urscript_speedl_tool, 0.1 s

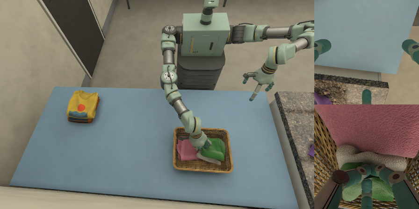R 187 968 260, 29 93 -21, 57 0 82, 4, tips 0 1 145, 3 9 148, -17 10 143. L 479 790 522, -1 100 -7, -51 6 86, 120, tips 0 68 146, 59 -34 146, -59 -34 146. Base. Camera 1835, -6 87 49, 100 7 0

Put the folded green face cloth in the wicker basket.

speedl(in_tool([0.008, -0.004, 0.000, 0.05, 0.04, -0.02]), a=5) # right
rq_move(187) # right
set_thumb([0.000, 0.000, 0.000]) # right
set_index([0.000, 0.000, 0.000]) # right
set_middle([0.000, 0.000, 0.000]) # right
speedl(in_tool([0.000, 0.000, 0.000, 0.00, 0.00, 0.00]), a=5) # left
rq_move(39) # left
set_thumb([0.000, 0.000, 0.000]) # left
set_index([0.000, 0.000, 0.000]) # left
set_middle([0.000, 0.000, 0.000]) # left
set_base([0.000, 0.000, 0.00])
